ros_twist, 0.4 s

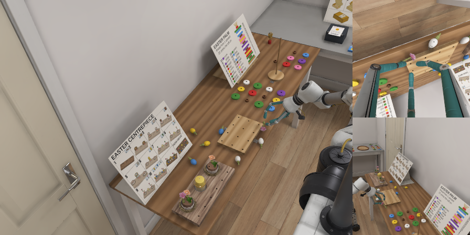R 415 -728 69, 57 17 -80, 55 64 53, 33, tips 0 -23 200, 20 11 199, -19 11 199. Base. Camera 21 509 1388, 45 -55 -70, -83 -55 -10

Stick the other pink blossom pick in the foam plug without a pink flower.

twist: {linear: {x: 0.001, y: 0.006, z: 0.001}, angular: {x: 0.00, y: 0.00, z: 0.00}}
gripper: {position: 0.033}
thumb: {thumb_x: 0.000, thumb_y: 0.000, thumb_z: 0.000}
index: {index_x: 0.000, index_y: 0.000, index_z: 0.000}
middle: {middle_x: 0.000, middle_y: 0.000, middle_z: 0.000}
cmd_vel: {linear: {x: 0.000, y: 0.000}, angular: {z: 0.000}}
